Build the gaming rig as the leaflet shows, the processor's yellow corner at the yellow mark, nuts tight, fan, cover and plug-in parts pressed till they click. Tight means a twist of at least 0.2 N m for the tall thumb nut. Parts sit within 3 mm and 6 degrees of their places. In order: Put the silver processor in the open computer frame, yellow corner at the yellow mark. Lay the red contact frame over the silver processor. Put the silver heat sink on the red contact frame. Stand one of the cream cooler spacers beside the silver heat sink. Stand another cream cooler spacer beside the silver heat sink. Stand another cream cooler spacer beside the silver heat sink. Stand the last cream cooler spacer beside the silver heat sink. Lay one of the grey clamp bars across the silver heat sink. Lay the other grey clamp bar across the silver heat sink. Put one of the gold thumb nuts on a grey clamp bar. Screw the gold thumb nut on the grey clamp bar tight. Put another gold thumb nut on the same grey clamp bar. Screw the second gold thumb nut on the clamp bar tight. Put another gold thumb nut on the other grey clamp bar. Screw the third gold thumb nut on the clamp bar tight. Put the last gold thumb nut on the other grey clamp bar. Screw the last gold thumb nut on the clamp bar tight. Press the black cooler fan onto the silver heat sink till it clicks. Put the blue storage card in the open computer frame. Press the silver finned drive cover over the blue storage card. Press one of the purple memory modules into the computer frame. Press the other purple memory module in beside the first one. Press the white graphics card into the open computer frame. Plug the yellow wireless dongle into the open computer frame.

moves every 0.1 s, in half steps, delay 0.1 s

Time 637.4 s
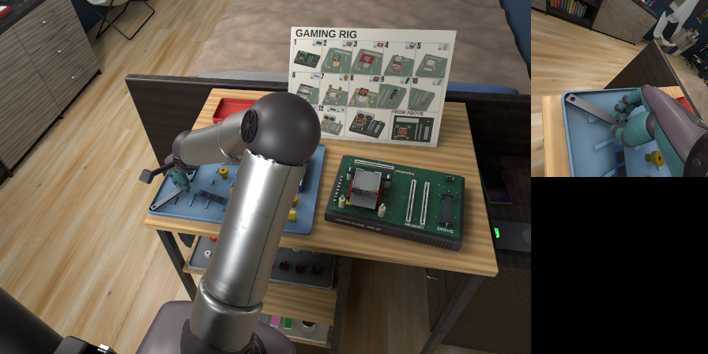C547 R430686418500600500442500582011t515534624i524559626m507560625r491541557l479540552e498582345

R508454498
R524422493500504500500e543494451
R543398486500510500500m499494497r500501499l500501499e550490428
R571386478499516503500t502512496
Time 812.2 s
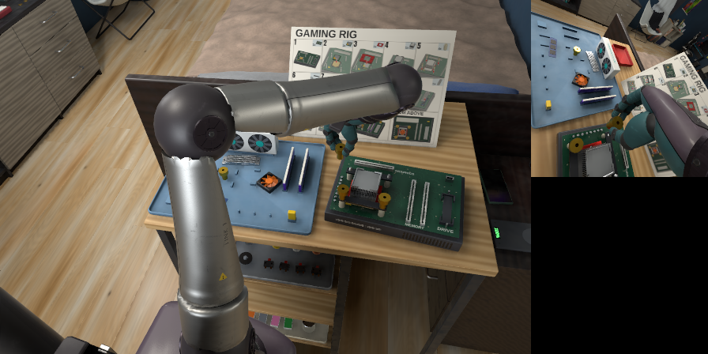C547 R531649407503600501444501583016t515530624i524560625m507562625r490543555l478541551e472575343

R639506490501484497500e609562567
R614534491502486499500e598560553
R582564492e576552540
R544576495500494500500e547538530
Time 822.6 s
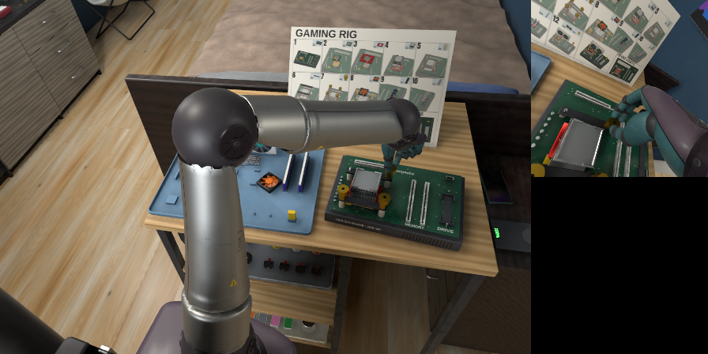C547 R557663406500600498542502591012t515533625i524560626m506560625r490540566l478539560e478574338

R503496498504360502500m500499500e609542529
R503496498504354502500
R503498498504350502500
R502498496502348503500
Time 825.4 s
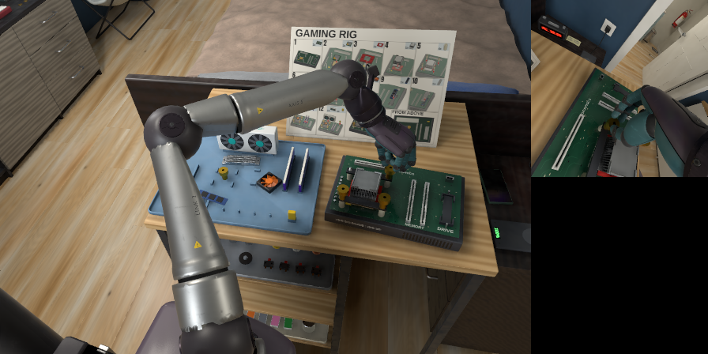C547 R557663406500600500585500448011t515534624i524560626m506560626r490540566l478539560e450609378

R500514500501654502500e650582547
R499514498501632502500e642560526
R499512498499586503500m500504502
Rm500504502
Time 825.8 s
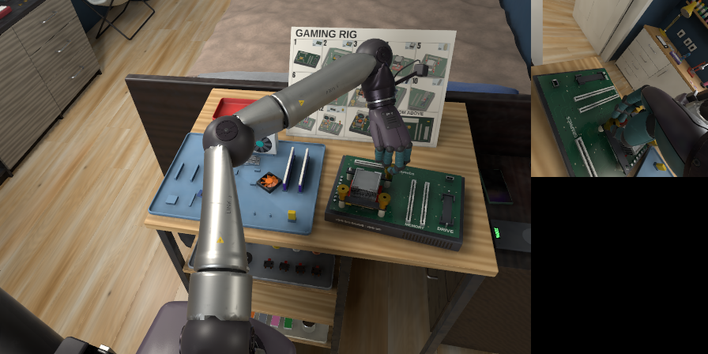C547 R557663406501600499519499402011t515534624i524560626m506560626r490540566l478539560e472623388

hold
hold
hold
R498510501
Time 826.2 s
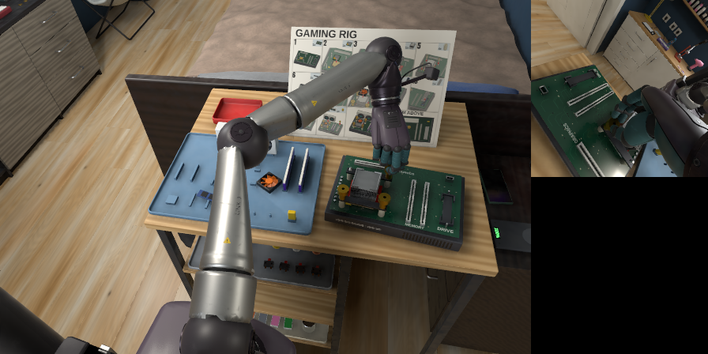C547 R557663406500600499509499400010t515534624i524560626m506559625r490540566l478539560e478625388

R498506501
R498498501
R498494501503478501500
R498494501503432501500m500505503
R499496498503388498500
R498496497502360499500e351438467
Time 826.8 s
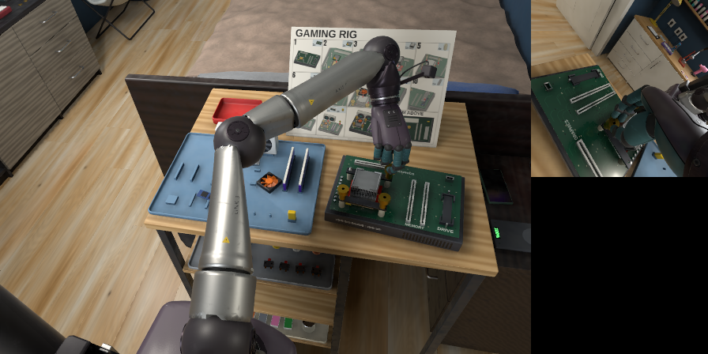C547 R557663407499600500521500402011t515534624i524560626m506561627r490540566l478539560e474623387

R497498495501350497500m500502501
R500498496501348497500m500501500
R500500496501348497500m500499499
R500498496501352497500m500497498
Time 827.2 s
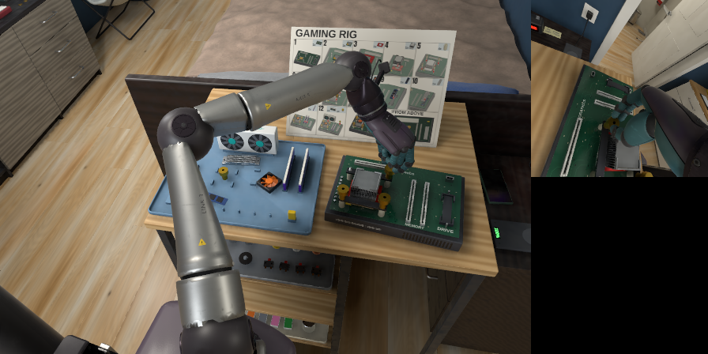C547 R557662407498600500586502450013t515534624i524560626m506564628r490540566l478539560e452610380

R500500496502358496500m500497498
R500500496503368498500e589360347
R501498495503378498500
R501496497503386498500
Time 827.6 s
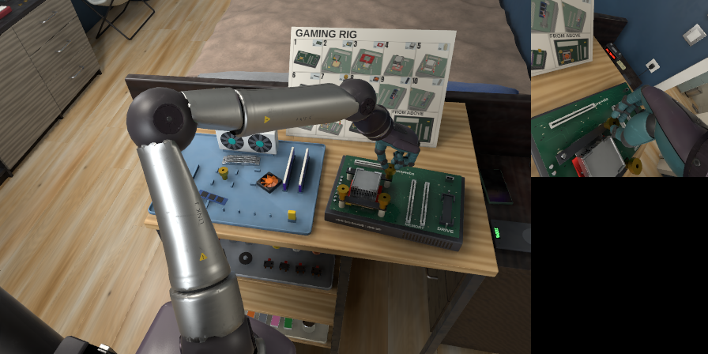C547 R557663406498600499595502530011t515534624i524560626m506560625r490540566l478539560e457585357

R502494499503390498500
R502492499503390498500
R502492499504380500500m501502501e600496465
R502492499505370501500e601516497
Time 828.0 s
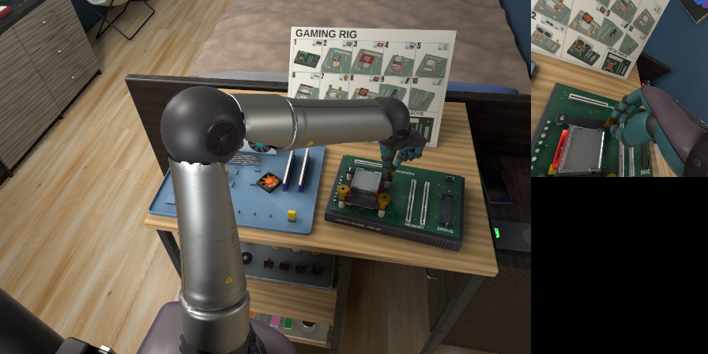C547 R557663406500600498557502582010t515534624i524560626m506559625r490540566l478539560e477574339

R503494501505358501500
R504494500504352502500
R503496498504348502500
R502498496502348503500
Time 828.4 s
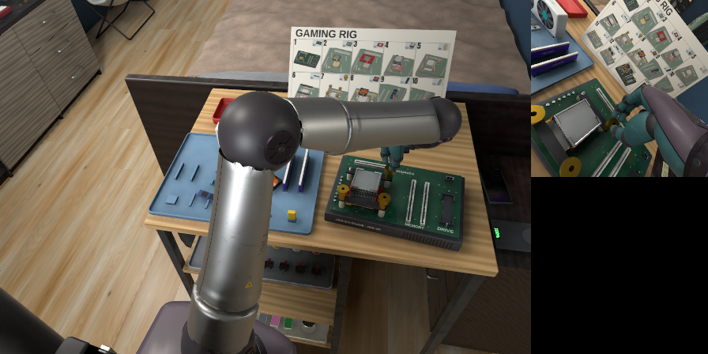C547 R557662406501600499482502598011t515534624i524560626m507560625r490540566l478539560e494578340

R502498496502348503500m499500500e606592559
R502498496499350503500
R502504496499384503500
R500514496499432503500
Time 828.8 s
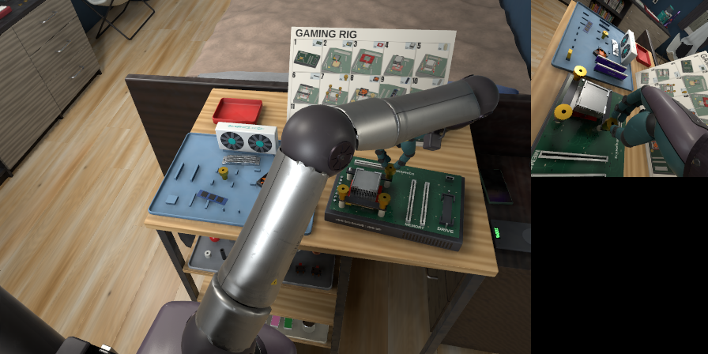C547 R558662406501600501413501549011t515534624i524560626m506560625r490540566l478539560e511592349

R500516496499508503500
R500510496498576501500
R501508495498626501500m501501501e437424454
R501508495498648501500i500501500m501502502
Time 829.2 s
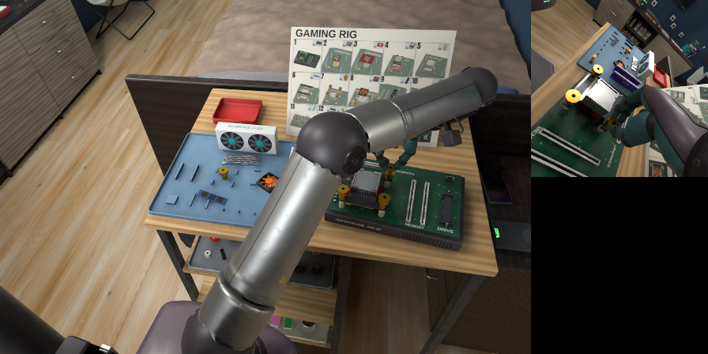C547 R557664406500600501407500536010t515534624i524559625m506559624r490540566l478539560e514595351

R500508496498654501500
R499508494498656501500i500501500
R499508494500654500500m500503503
R498508492500652500500t502500501
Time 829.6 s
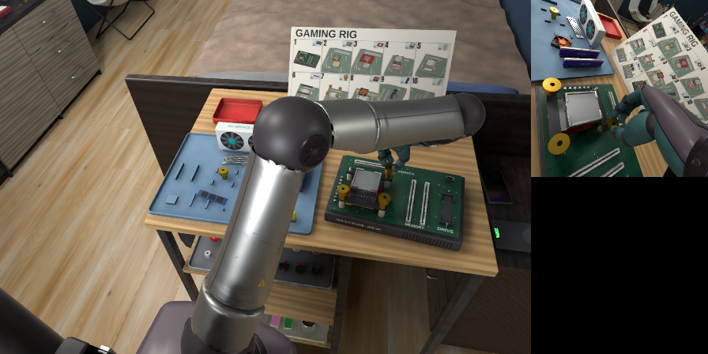C547 R557664407500600500465500594010t514534624i524560625m507558624r490540566l478539560e499581342

R498508492500642500500e392468484
R498510492501630502500m500504503e396486510
R499512494501618502500e397506542
R497514495501614502500t501499500
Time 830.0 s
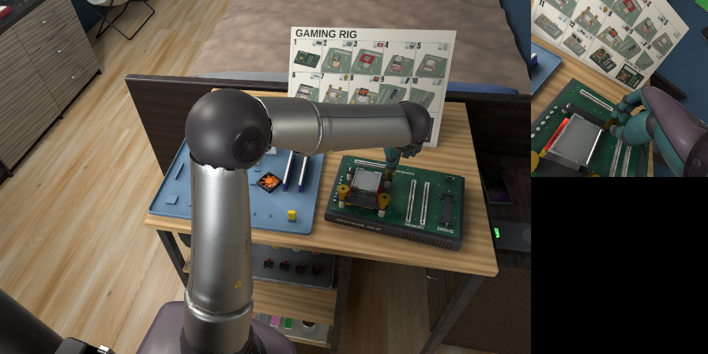C547 R557663406500600500545500589011t515534625i524560625m506560625r490540566l478539560e480574338

R498514497498614501500m500502503
R496514498498616501500
R496512498498626501500
R496512498498636501500
